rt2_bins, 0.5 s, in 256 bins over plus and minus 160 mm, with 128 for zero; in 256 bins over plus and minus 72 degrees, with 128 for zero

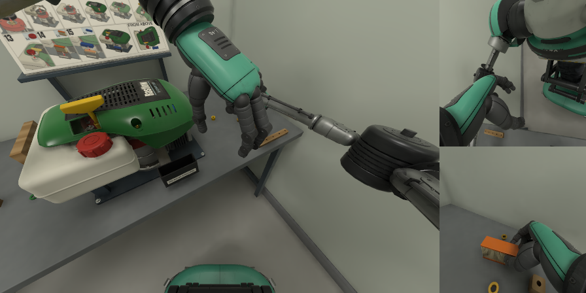R 778 -154 62, 47 17 -87, 58 -80 16, 15, tips 15 24 124, 15 65 125, 6 44 73, -10 40 65, -21 39 59. L 351 -5 286, 0 0 -100, 54 84 0, 66, tips 15 -6 125, 24 -87 126, 7 -87 126, -10 -41 66, -21 -39 60. Base. Head 0 35. Camera 183 0 448, 66 0 -75, 0 -100 0

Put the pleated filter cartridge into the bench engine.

0 128 128 146 128 128 128 254 128 130 127 128 126 128 128 128 125 128 128 125 129 128 126 128 128 145 128 128 128 79 128 128 128 128 128 128 128 128 128 128 128 128 128 128 128 128 128 128 128 128
